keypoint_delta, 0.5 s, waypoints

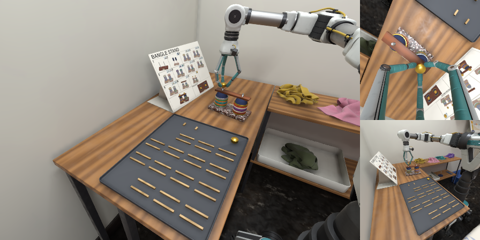R 219 347 823, 0 100 0, -88 0 48, 24, tips 0 -17 199, 16 9 199, -16 9 199. Camera 485, 1 56 83, 100 -1 0

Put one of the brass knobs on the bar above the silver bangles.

R500511500488500507513500492t500508497i488494496m514492495
